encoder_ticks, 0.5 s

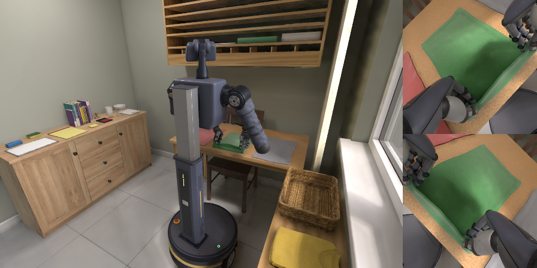R joints 12 24 -38 109 30 -92 26, 372 -111 82, -48 -4 -88, 83 31 -46, 0, tips 15 37 126, 20 51 126, 4 49 126, -13 47 121, -27 49 110. L joints 38 38 -76 113 39 -77 67, 350 85 81, -47 -6 -88, -88 13 46, 0, tips 15 -35 126, 21 -51 126, 3 -49 127, -12 -47 122, -28 -49 109. Torso joints 763. Base. Camera -924 -710 788, 74 55 -39, 59 -81 -3
2189,2327,1620,3292,2384,1005,2345,0,15,37,126,20,51,126,4,49,126,-13,47,121,-27,49,110,2476,2480,1181,3335,2496,1171,2815,0,15,-35,126,21,-51,126,3,-49,127,-12,-47,122,-28,-49,109,763,0,0,2048

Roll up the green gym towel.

2190,2327,1621,3290,2385,1006,2344,0,16,57,119,20,40,122,4,44,124,-13,47,121,-27,49,110,2478,2479,1182,3332,2497,1171,2814,0,17,-55,119,20,-42,122,4,-42,123,-12,-48,122,-27,-49,109,763,0,0,2048
